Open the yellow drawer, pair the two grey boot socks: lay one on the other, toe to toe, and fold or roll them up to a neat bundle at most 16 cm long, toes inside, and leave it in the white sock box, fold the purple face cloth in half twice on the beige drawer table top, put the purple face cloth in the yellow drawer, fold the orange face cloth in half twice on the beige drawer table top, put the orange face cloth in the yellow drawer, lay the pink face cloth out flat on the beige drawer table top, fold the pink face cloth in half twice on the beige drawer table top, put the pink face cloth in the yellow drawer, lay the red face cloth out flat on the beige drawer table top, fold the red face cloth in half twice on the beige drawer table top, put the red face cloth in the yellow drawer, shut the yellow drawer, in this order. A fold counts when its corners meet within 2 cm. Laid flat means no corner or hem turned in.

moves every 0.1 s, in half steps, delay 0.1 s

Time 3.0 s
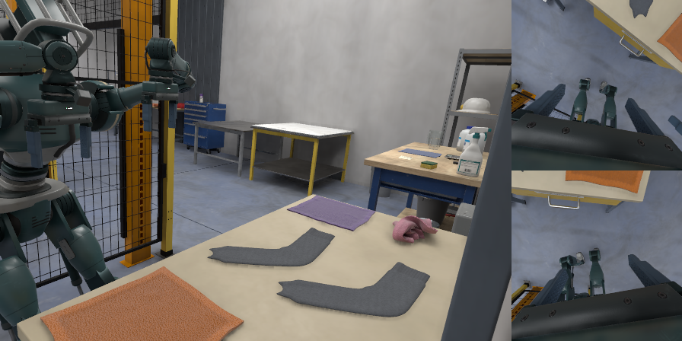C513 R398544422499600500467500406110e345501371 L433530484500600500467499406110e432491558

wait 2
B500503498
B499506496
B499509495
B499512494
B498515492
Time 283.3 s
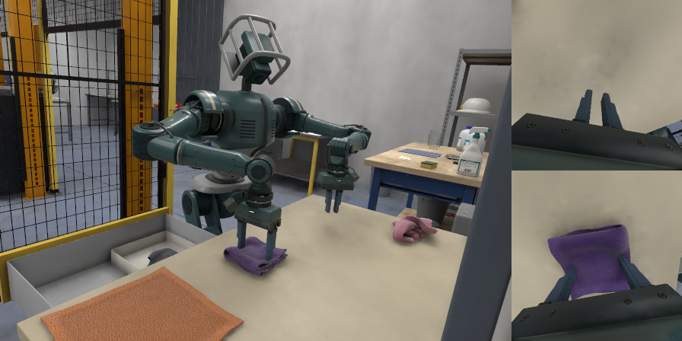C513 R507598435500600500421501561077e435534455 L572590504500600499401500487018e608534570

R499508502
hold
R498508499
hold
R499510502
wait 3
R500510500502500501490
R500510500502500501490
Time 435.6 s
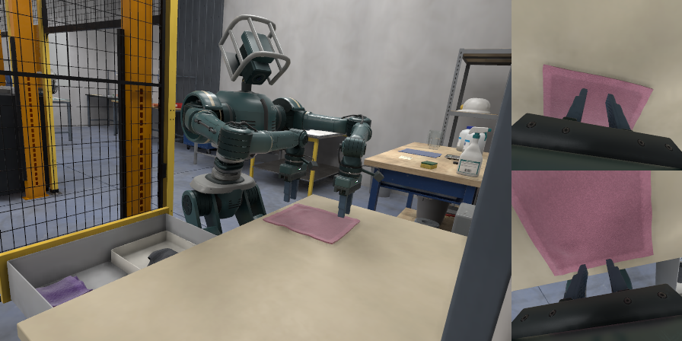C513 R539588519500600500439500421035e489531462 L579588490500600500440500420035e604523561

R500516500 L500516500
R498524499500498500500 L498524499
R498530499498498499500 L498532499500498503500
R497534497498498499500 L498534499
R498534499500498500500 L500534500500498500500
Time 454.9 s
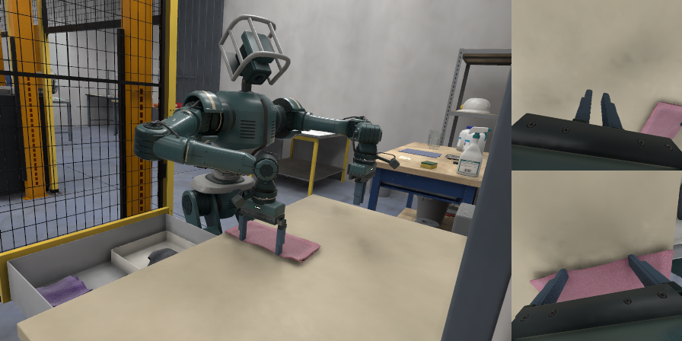C513 R510599448500600500421500561110e437534455 L588577490500600500439500421018e605525563

R465504458
R463504460
R462504461
R458504463
R457504464
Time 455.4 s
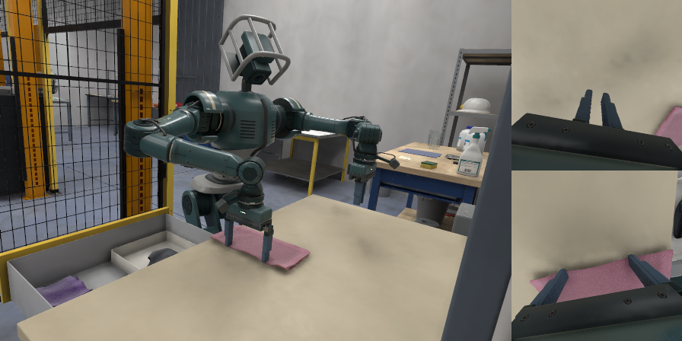C513 R501599438500600500421500561110e430533457 L588577490500600500439500421018e605525563

R457504470
R452504479
R454504489
R461504495
R476504497
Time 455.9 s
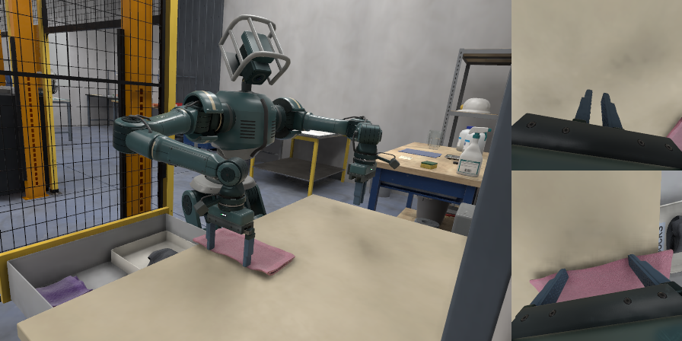C513 R489599433500600500421500561110e420531460 L588577490500600500439500421018e605525563

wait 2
R497504500
hold
R500488500
R499468502
R497464503
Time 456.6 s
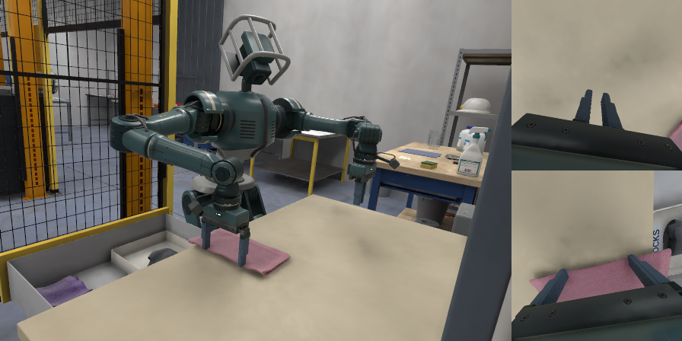C513 R488598432500600500421500561110e419530461 L588577490500600500439500421018e605525563

hold
hold
hold
hold
hold
Re499510502
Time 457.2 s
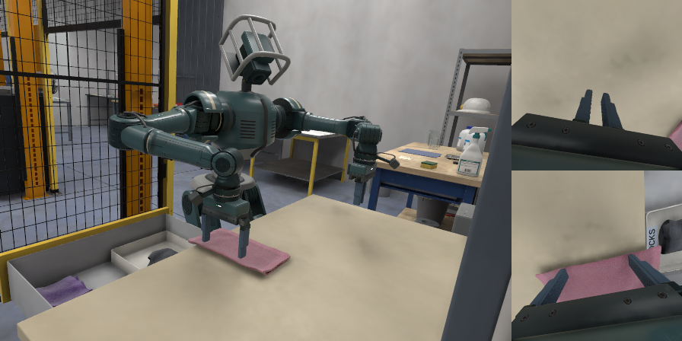C513 R487594433500600500421500561110e418530461 L588577490500600500439500421018e605525563

Re500524503
Re499528504
Re502530504
Re500532506
R500500500e503534505
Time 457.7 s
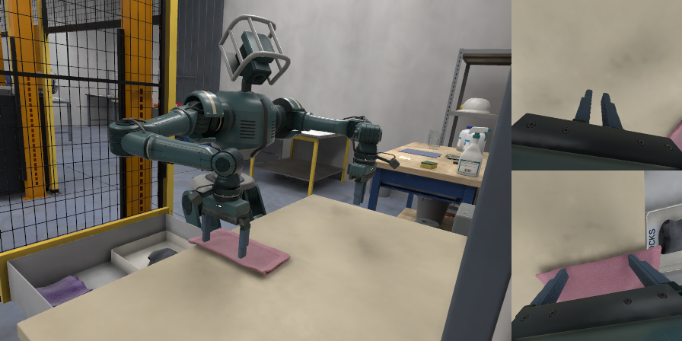C513 R487594433500600500421500561110e418535462 L588577490500600500439500421018e605525563

Re502534507
Re505534507
Re506538508
Re508542509
Re512544511
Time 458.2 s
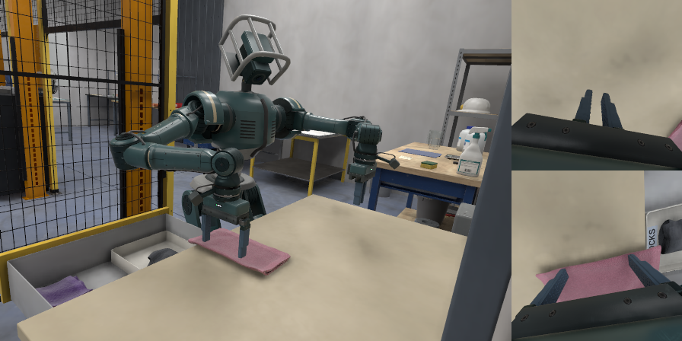C513 R488594433500600500421500561110e419544463 L588577490500600500439500421018e605525563

Re514546512
Re517548515
Re519548514
R500500500e524550516
R499500502498500499460e517544517
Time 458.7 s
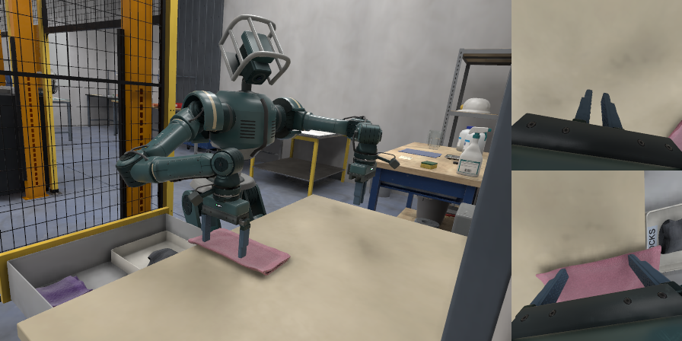C513 R487594433500600500421500561110e424559468 L588577490500600500439500421018e605525563

R492496509494500495460e487518518
R487492518489500488460e452490519
R482488529485500481460e421468526
R480486538483500477465e407464538
R478484540481500476500e415476551
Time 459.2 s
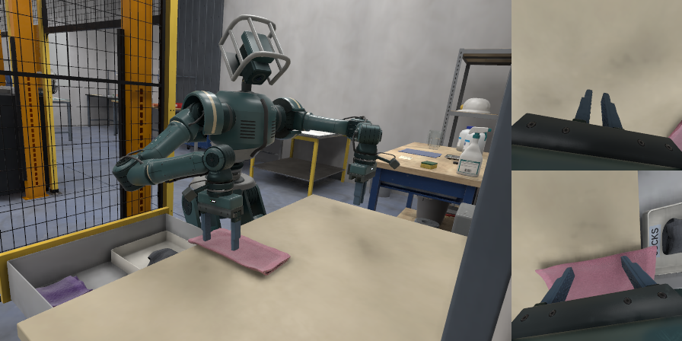C513 R484592438511599491422514560077e410557475 L588577490500600500439500421018e605525563

R480486538483500474500e432500562
R480484538483498474500e445526577
R478486540481498476500e455544591
R475490537481500476500
R475496534480502474500
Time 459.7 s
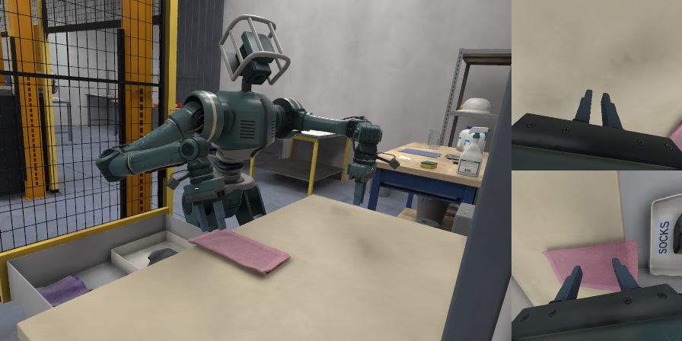C513 R480588447532592476427540555055e398561491 L588577490500600500439500421018e605525563

R477504533480502474500
R477510533481500476500
R478512531481500476500
R478512531480500474500
R478512531480500474500
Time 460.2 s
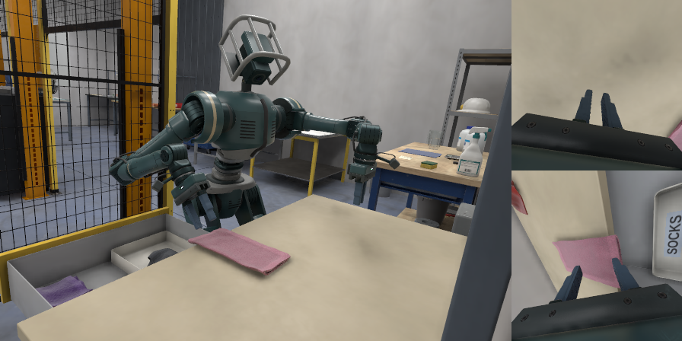C513 R473589456552576461440565546055e394573526 L588577490500600500439500421018e605525563

R479512532480500474500
R481512534480500474500e533486625
R482516529480500474500e547492613
R490530520480500474500e547496586
R498540514480500477500
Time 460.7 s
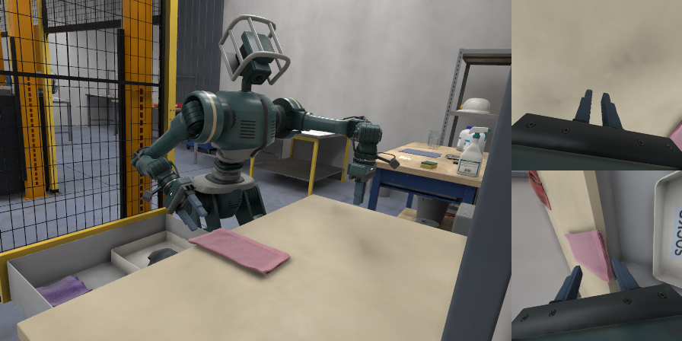C513 R468592465568552449459585532055e401572561 L588577490500600500439500421018e605525563

R499536510485500481500
R499526507488500487500
R500514503
R500506500498500499500
hold
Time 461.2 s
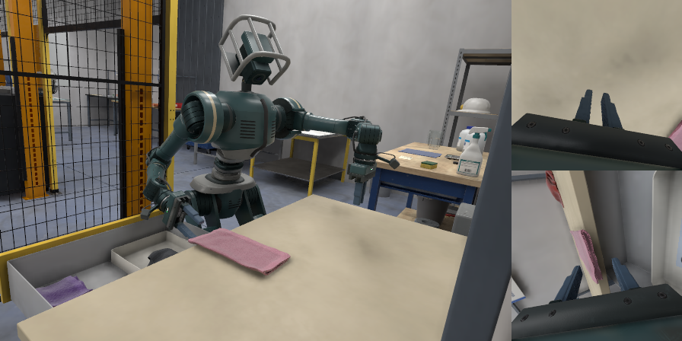C513 R467600467574534443473594521055e409573571 L588577490500600500439500421018e605525563

hold
hold
R504500498
R508502497
R511504496
R511504496
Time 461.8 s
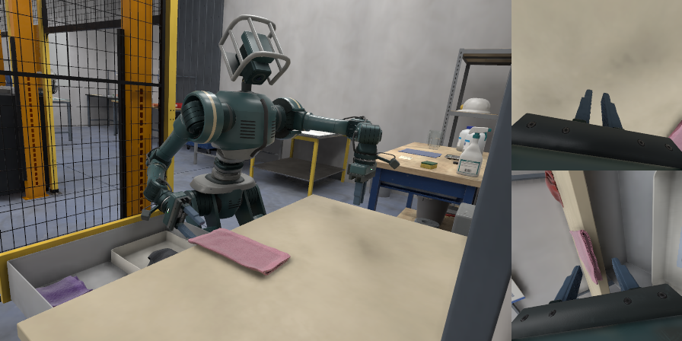C513 R468600467574534443473594521055e409574570 L588577490500600500439500421018e605525563

R510504495
R510504495
R510504495
R510504495
R510504495
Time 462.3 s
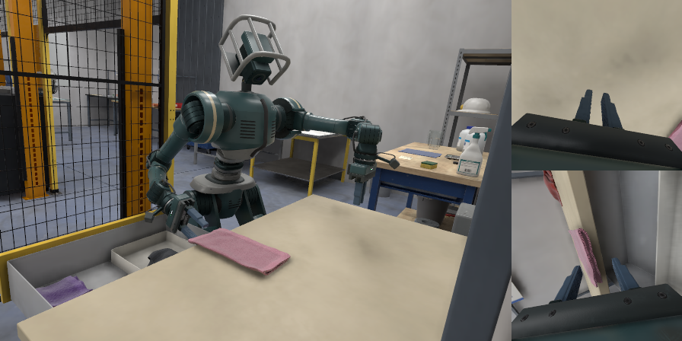C513 R471601465575534443472594521055e410575568 L588577490500600500439500421018e605525563

R510504495e497504492
R510504495e497504492
R510502495e499506492
R508502494e502506491
R508502491
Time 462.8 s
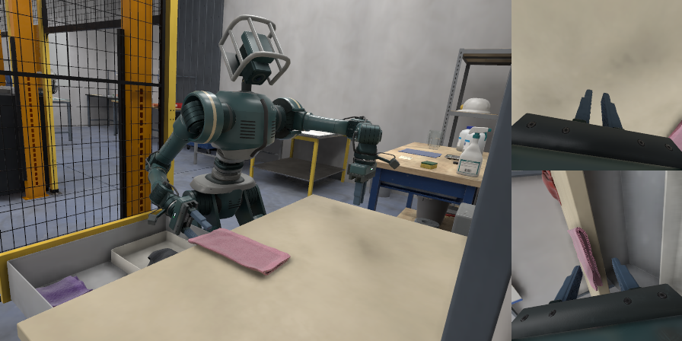C513 R474602464574534443473594521055e410577567 L588577490500600500439500421018e605525563

R509502492
R509502492
R508500494
R508500494
R508500494
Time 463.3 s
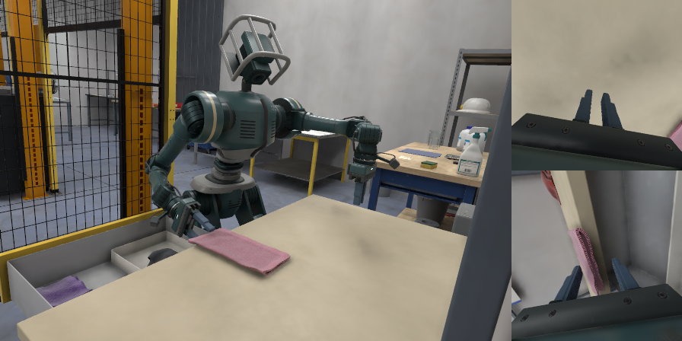C513 R476603462574534443472594521055e411579564 L588577490500600500439500421018e605525563

R505498497
R501492498
R499488502
R499488502
R499490502
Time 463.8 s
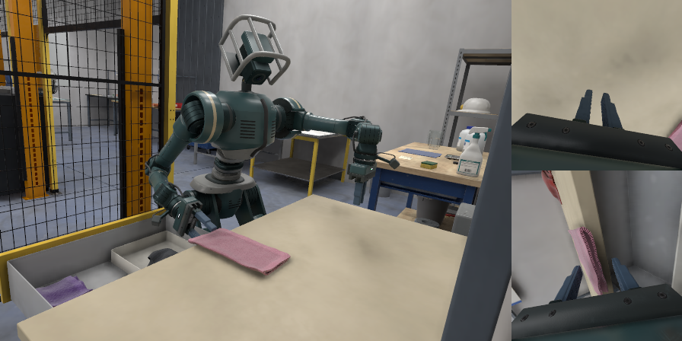C513 R477601462574535443472594521055e410579563 L588577490500600500439500421018e605525563

R499488502
R497488503
R497490503
R499490502
R497488500
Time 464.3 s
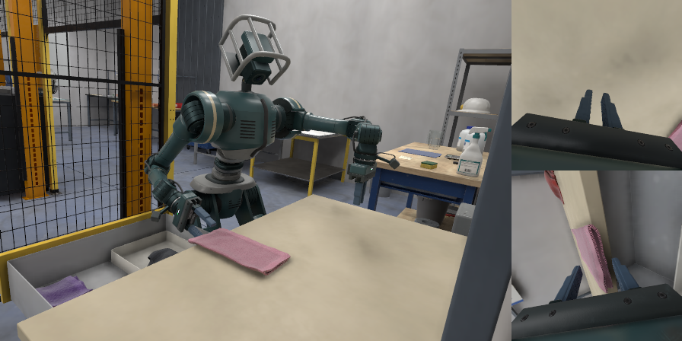C513 R476598462574535443472594521055e410578564 L588577490500600500439500421018e605525563

R497490500
R499494502
hold
hold
R500500500498500499467
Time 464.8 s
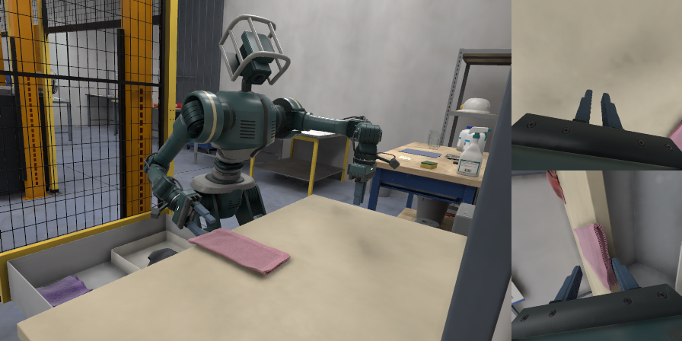C513 R476596462574535443472594521055e409578564 L588577490500600500439500421018e605525563

R500502500
R501506498
R501508496
R501508496
R503510497
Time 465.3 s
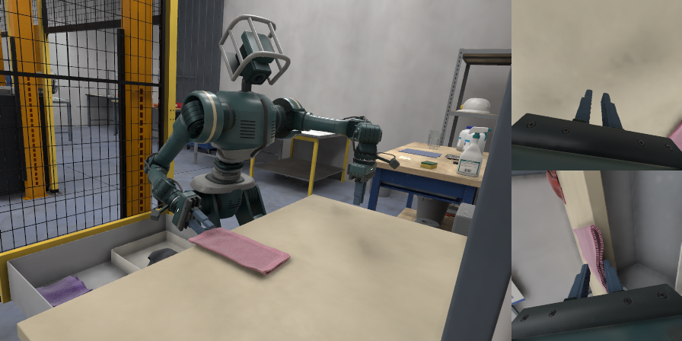C513 R476598462575534443473594520022e409578564 L588577490500600500439500421018e605525563

R503510497
R503508497
R501506498
hold
hold
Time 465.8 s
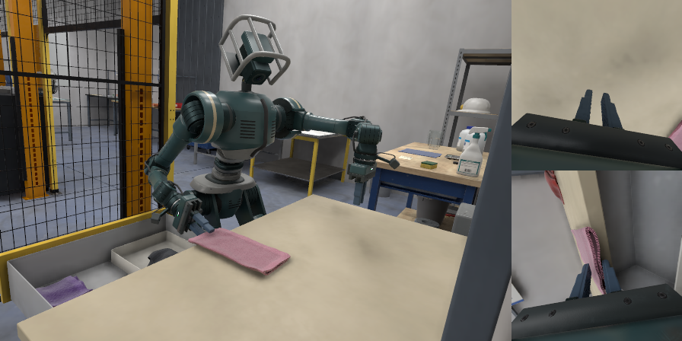C513 R477600461575534443473594520022e410579563 L588577490500600500439500421018e605525563

hold
R500500500501500498478
hold
hold
hold
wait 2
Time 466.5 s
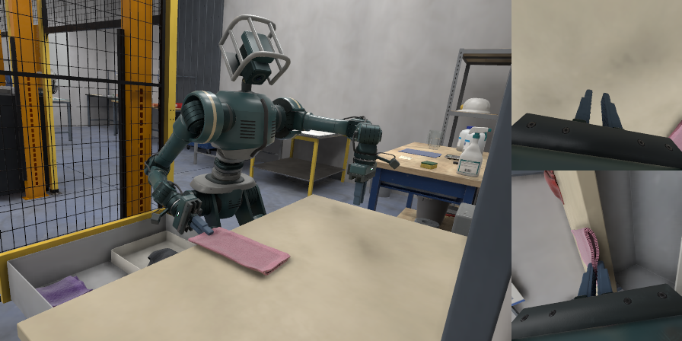C513 R477600461575534443474594521005e410579563 L588577490500600500439500421018e605525563

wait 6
R504492498
R508482494
R515468489500502503500
R520462486502500504500
R524462481505500507500
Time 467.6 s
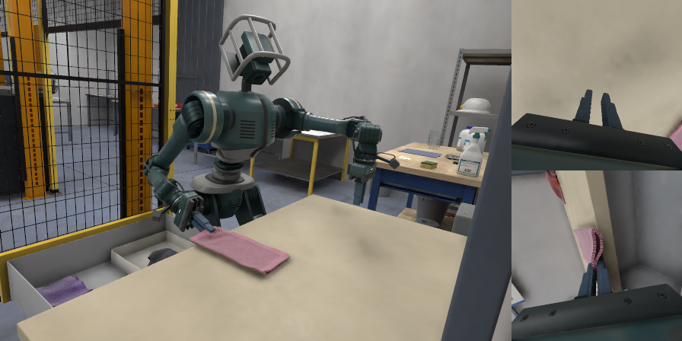C513 R478596460574534443473594521005e410580561 L588577490500600500439500421018e605525563

R526466480508500509500
R526468480511500515500
R524472481514500518500
R524476481515500519500
R524480481518500522500
